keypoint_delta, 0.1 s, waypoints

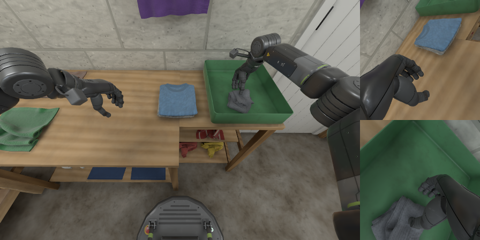R 290 448 518, 1 93 -38, -1 38 93, 65, tips 15 7 124, 21 87 125, 4 87 125, -12 87 122, -28 89 109. L -230 348 300, 0 100 0, -49 0 -87, 36, tips 15 -21 125, 21 -72 126, 4 -72 125, -12 -72 122, -28 -74 109. Base. Head 0 46. Camera 1272, 0 81 59, 100 0 0

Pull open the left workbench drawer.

R499488502501498497501502505t500500500i500500500m500500500r499500500l500501500 L500500501502500502498500494t500501500i500499500m500499499r499500501l500501500 B500500500 E499500
